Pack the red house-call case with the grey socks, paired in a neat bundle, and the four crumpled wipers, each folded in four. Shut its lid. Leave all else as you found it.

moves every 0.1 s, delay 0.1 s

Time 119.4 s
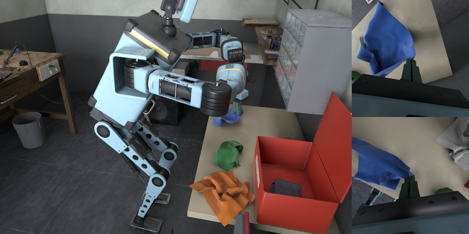C529 R576646514523597506553492415002e533590441 L587646560519597485584492554002e567586645

R523520495498501493500 L524519495499500494500
R523520495499501493500e502506504 L524520495499500494500
R523520496499500494500e502507504 L523520495499500494500
R523519496499500494500 L523519495499500494500
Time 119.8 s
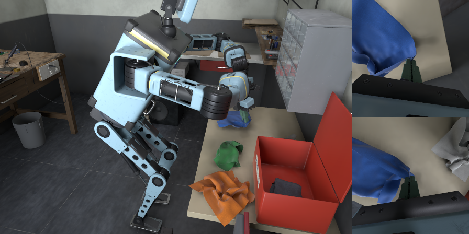C529 R586654512532595503551486415002e534593443 L597654558527595484583485554002e568591642

R524517495499501495500 L525517495499499495500
R525515494499501496500 L525515495499499496500e503505491
R521511495 L521511496499500497500
R514507497500500498500 L514506497
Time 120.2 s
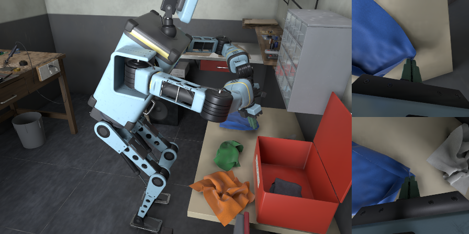C529 R596661510537593502550482415002e535597445 L607661555533593482581481555002e570594638

R507503499 L506503498500500499500
hold
L500500500500500499500
hold
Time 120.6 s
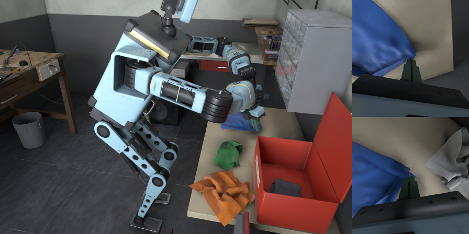C529 R598662510538592502550481415002e535598446 L609662555534592482581481555002e570594638

hold
hold
R502502495499498499528
R504504491498497498500
R505505489498497498500
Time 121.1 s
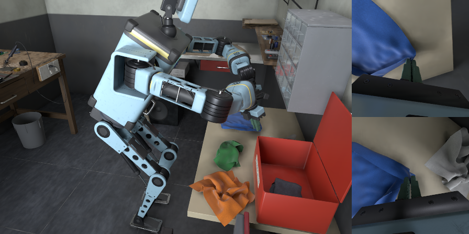C529 R599662508539592502551480416020e535598445 L608662555534592482581481555002e570594638

R505504489498497497500
R504502487497496497500
R503497485496494497500
R497489487495491499500
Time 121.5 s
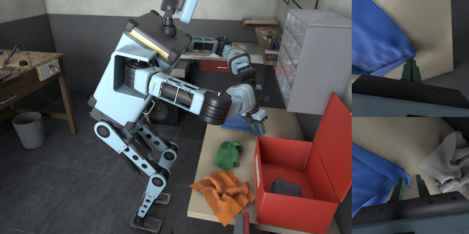C529 R600663503542591500555475420030e533598441 L609662555534592482581481555002e570594638

R489483492493489501500
R482482500492487504500
R478483508493487507500e502481500
R476487515494487509500
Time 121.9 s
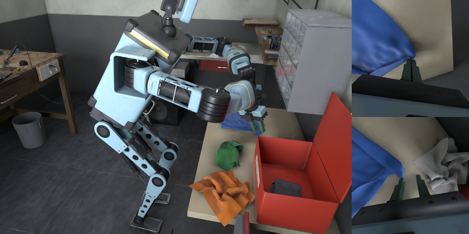C529 R595657501540592498568469434030e532591439 L608662555534592482581481555002e570594638

R476490519495487509500
R477490521496488510500
R481486522496488510500
R484484525496488510500
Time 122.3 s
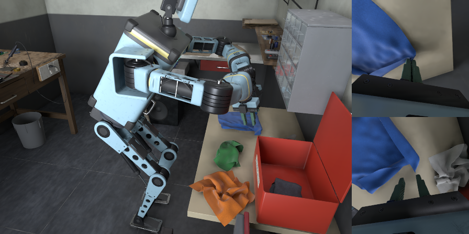C529 R585652509527596498583476450030e536586444 L609662555534592482581481555002e570594638

R487484525497489510500
R491487520498492508500
R494491513499494505500
R497495507500497503500
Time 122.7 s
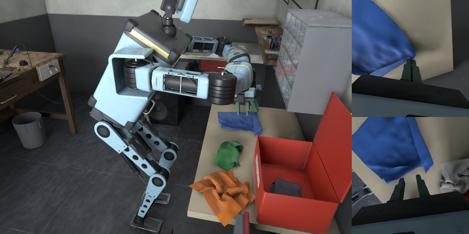C529 R580646519515599497592485463030e540583452 L609662555534592482581481555002e570594638

R499498502500499501500
R500500500
hold
R501501499500500500497
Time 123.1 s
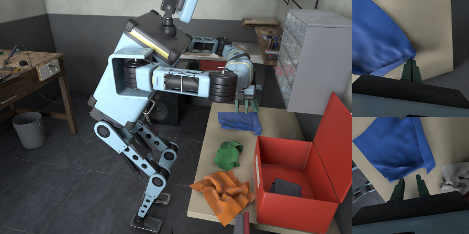C529 R580645520513599497593487465030e540583452 L608662555534592482581481555002e570594638

R505505496499499499500
R509509492499497499500
R513513488499495498500
R517516485499494497500
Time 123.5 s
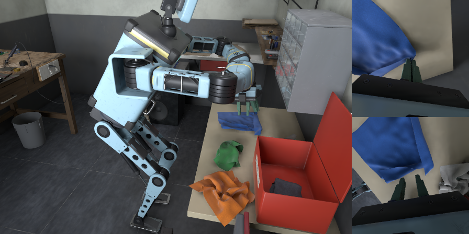C529 R583648517515599497594485469027e539584451 L609662555534592482581481555002e570594638

R519518484498494497500
R519518484498494497500
R518519486499495499500
R517521488500496501500
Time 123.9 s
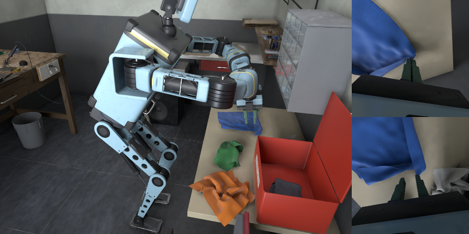C529 R591656510518598496596481478027e539589450 L608662555534592482581481555002e570594638

R516523490500496503500
R513523493501497505500
R508519496501499505500
R504514499501500504500
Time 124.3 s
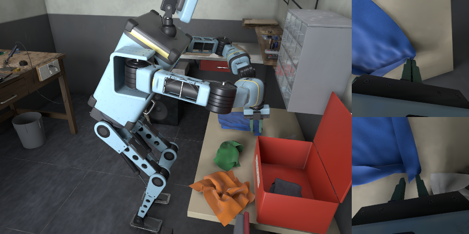C529 R597665506512599498598488482027e539594453 L609662555534592482581481555002e570594638

R501508500
Re501498501
R500503500500500500500
hold
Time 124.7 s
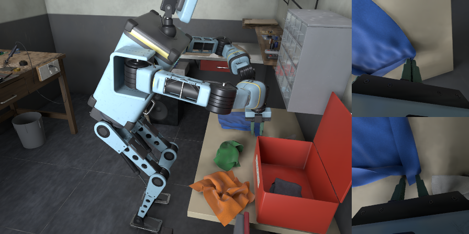C529 R597667506510599498598490482027e540594454 L608662555534592482581481555002e570594638

R500503500500500500473
hold
hold
R500502500
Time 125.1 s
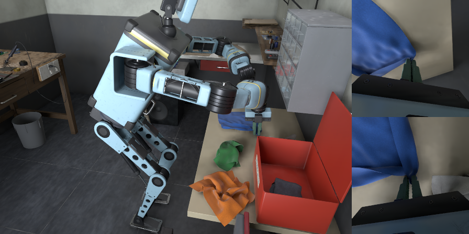C529 R597667507510599498598490482002e540594454 L608662555534592482581481555002e570594638

hold
hold
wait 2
R495495500501500497500 L494494503501500503500
R491487501502501493500 L486487505502500506500
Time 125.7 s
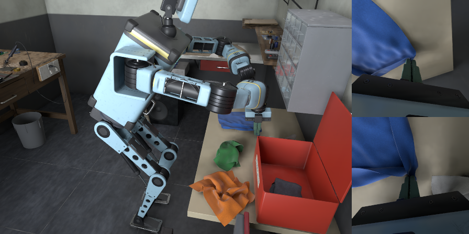C529 R596666507512599499598488482002e539594452 L607661555533593482582482555002e570594638

R488477501504502489500 L479478506502500508500
R484470502505502488500 L475473507502501509500
R479467503504502493500 L474471507502501508500
R475467504503501500500 L474471507502500506500e497482509
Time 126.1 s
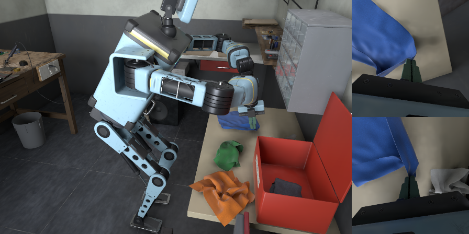C529 R590655508527596504594475478002e534588442 L598650558522596484584490554002e569588642

R472468505502500504500 L473471507502500505500
R471467505501500505500 L474470506501500505500
R471467505500499506500 L474470506501501505500
R471467505500499507500 L474470507502501506500
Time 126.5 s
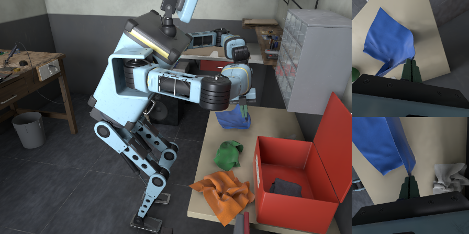C529 R578640510521598507596481478002e532581438 L586637561515598486584495553002e567582645

R472467505501500507500e496479497 L474470507502500506500
R472466505501500507500 L475469506502500506500
R472465505501500507500 L475469506502500507500
R472466505501499508500 L475469506502501507500
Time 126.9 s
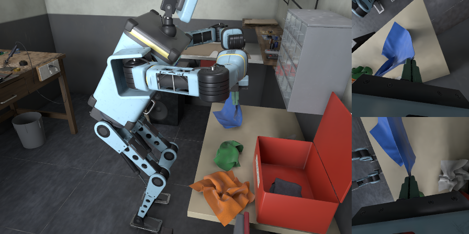C529 R566626513512599509597490477002e530573437 L575624563506599488585501553002e566575647

R473465505501499508500e500491500 L476469505502501506500e496481501
R473464505501500508500e497482502 L476469505502500507500
R472465505501500508500e495477501 L475468506502500507500
R473466505501499508500 L475469506502501506500
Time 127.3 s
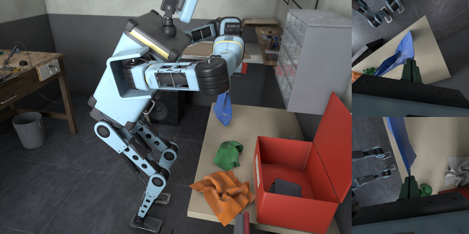C529 R554611516502599511598500478002e528566437 L565610566497599490584508553002e564568647

R479473504501499507500 L481476505501501505500
R486481502 L488484503501500504500
R493490501500500503500 L494492502
R497496500 L498497501
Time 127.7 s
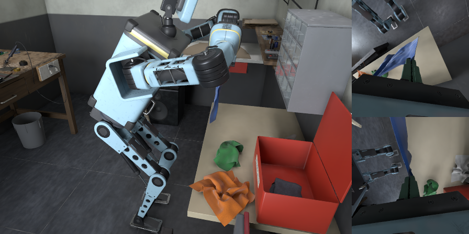C529 R548602517496599512597507478002e527562438 L559602567492599491584512553002e563564647

hold
L501500500
hold
hold
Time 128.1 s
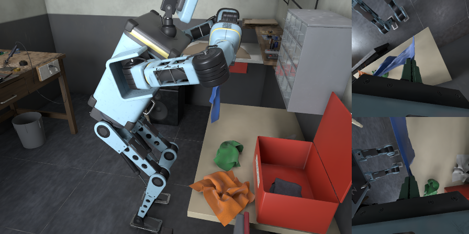C529 R547602517495599512597507478002e528562438 L559602567492599491584512553002e563564647

hold
hold
hold
hold
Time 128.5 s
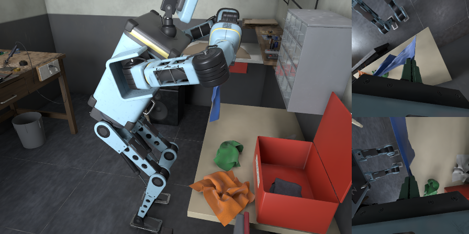C529 R547602517495599512597507478002e528562438 L559602567492599491584512553002e563564647

hold
hold
hold
hold
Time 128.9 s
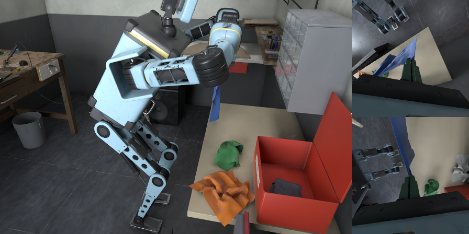C529 R547602517495599512597507478002e528562438 L559602567492599491584512553002e563564647

hold
hold
hold
hold
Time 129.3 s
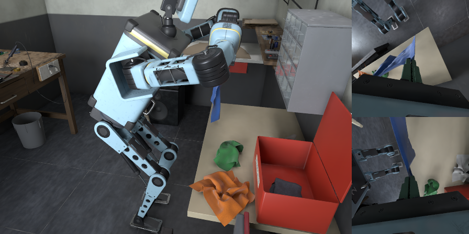C529 R547602517495599512597507478002e528562438 L559602567492599491584512553002e563564647

hold
hold
hold
hold
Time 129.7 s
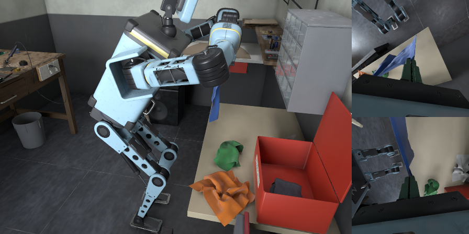C529 R547602517495599512597507478002e528562438 L559602567492599491584512553002e563564647

hold
hold
hold
hold
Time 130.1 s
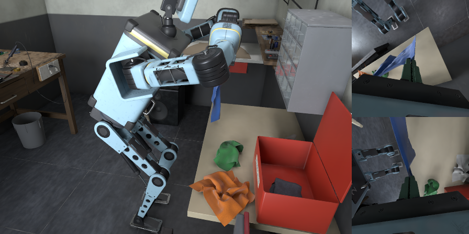C529 R547602517495599512597507478002e528562438 L559602567492599491584512553002e563564647

hold
hold
hold
hold
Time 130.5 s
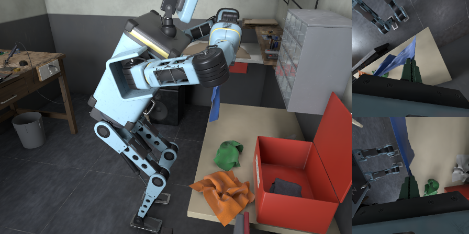C529 R547602517495599512597507478002e528562438 L559602567492599491584512553002e563564647

R493503501 L493504501500500501500
R485506503500499502500 L485507503501500502500
R477510505500499503500 L478511505501500503500
R475514505500500503500 L476515505
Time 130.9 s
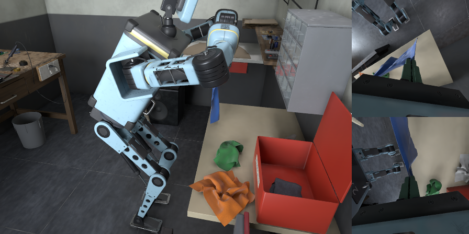C529 R542604518494599512597509479002e528562438 L553605568489599492584513553002e563565648

R481523504 L482523504500501502500e499508506
R490530502 L491530502e500510504
R494534501e503515498 L495534501e502516502
R496534501e503515498 L497535501e502517502
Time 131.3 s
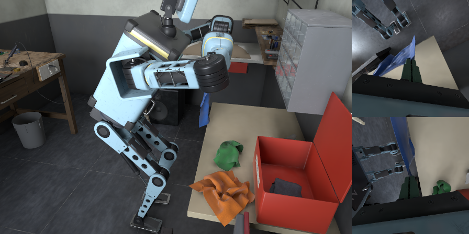C529 R536616520493599512597510479002e529567437 L547616569488599492584515552002e563570650

R503532499500500499500e503517499 L504533499500499498500
R511531497500500498500e503516498 L512532498499499497500
R517530496499500497500 L517531496499500496500
R519530496499500496500 L520530496499500495500
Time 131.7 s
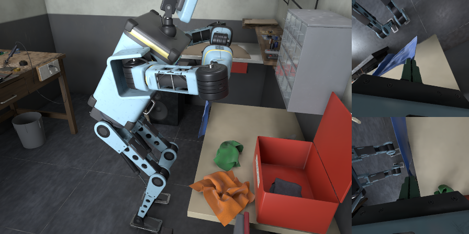C529 R540629519495599512597507479002e530574437 L551630569491599491584512553002e564577650

R522527496499500495500 L523527495499500494500
R526524494499501494500 L526524494499500494500
R529522493498501493500 L528521494499500493500
R530520493498500492500 L530520494498499492500
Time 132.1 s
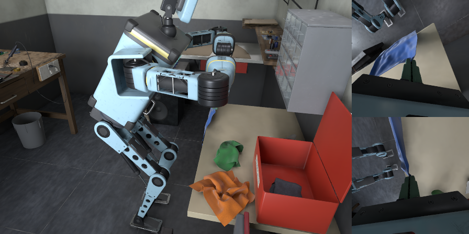C529 R550640517504599510597498478002e530580436 L561640566500599490585506553002e565582649

R530520494498500492500 L531520494498499492500
R530519494498501493500 L531519493498500492500
R532516493498500493500e502505503 L532517493498500492500e503505495
R533513493498500492500e502503502 L534513493499500492500
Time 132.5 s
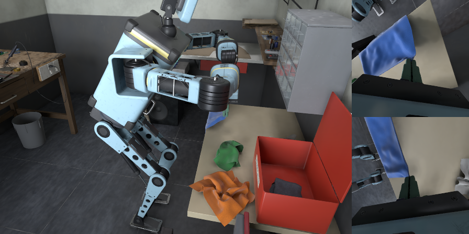C529 R563648514514599508597488478002e531583437 L574648563511599487585498553002e566586647

R534510493498500492500e502503502 L535509493499499493500
R535508492498501493500e503503504 L535508492498499493500
R535507492498501493500e503504504 L535508492498500492500
R535507492499500493500e503505505 L536507492499500492500
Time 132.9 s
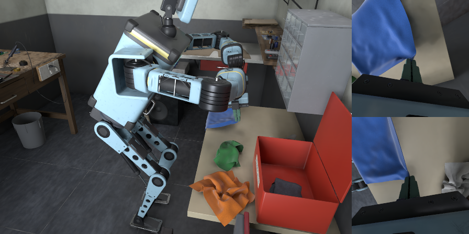C529 R578651510525597505595477478002e532585439 L589651560521597485584491554002e568587644

R535506493499500493500e504504506 L536505492499500493500
R534505493498501493500e504503506 L534504493499500493500
R527503495499501495500e504503506 L527504495499500494500
R519502496499500496500 L519502496499500496500
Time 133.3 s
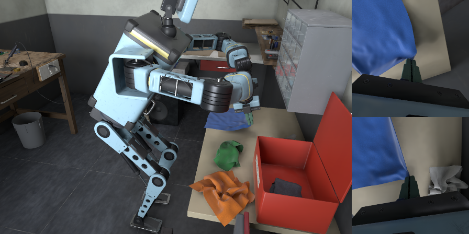C529 R591653508533594503592468477002e534586442 L603653557529594483582484554002e569589640

R509501498 L509502498
R503500499
L500500500
hold
hold
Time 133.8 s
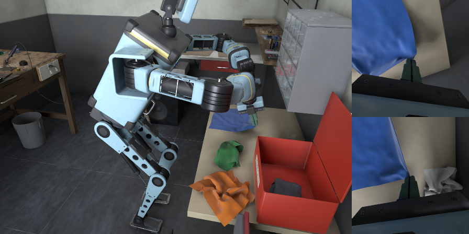C529 R594653507535594502592466478002e534587442 L605654556531594483582483554002e569589640

R493496502500500501500 L494496502500500501500
R486492505501500503500 L488492504501500502500
R480487507501500504500 L482487507501500504500
R475485508501500505500 L477485508501500506500
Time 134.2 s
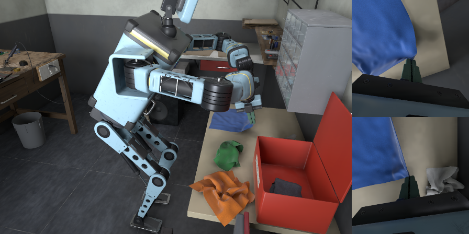C529 R588650509532595503593470478002e534585441 L600650558528595483583485554002e569588642

R471486510501500505500 L474486510501500506500
R470490510501500505500 L472490510502500505500
R470492510501499506500e499492499 L471493510502501505500
R469493510501499505500 L471494510501501505500
